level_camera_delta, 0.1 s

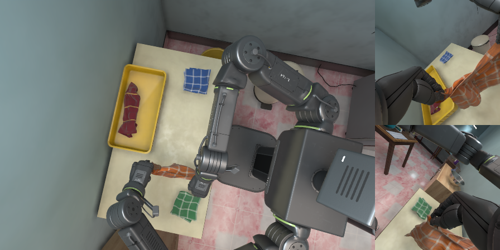R 50 738 -147, 0 100 0, -30 0 -95, 0, tips 12 32 106, 18 43 106, 3 41 106, -10 38 102, -23 39 92. L -133 737 -97, 0 100 0, -23 0 -97, 0, tips 11 -33 105, 18 -40 105, 3 -40 106, -10 -38 102, -23 -40 92. Base. Camera 995, 0 100 8, 100 0 0

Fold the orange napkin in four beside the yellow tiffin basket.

R500500500500500500501t504534483i498481491m501491495r500500500l500501500 L500500500500500500501t506469484i498516492m501510495r500500500l500500500 B500500500
